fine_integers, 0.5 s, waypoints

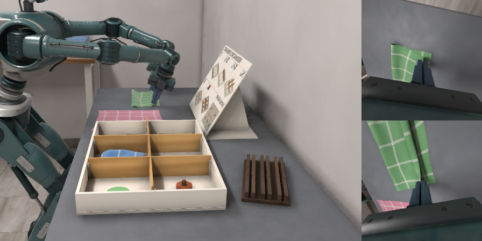R 531 -36 824, -32 15 -93, 95 0 -32, 2. L 527 183 825, -34 -12 -93, 94 1 -35, 2. Base. Camera 479 -1769 1321, 9 94 -32, 100 -9 2
53082,-3551,82448,-20032,-19500,1763,190,52661,18280,82519,-20455,-21028,4899,190,0,0,0

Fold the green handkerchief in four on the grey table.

53382,-3698,84004,-19983,-19446,1840,5208,53001,18412,84318,-20499,-20986,4881,5253,7,-19,0
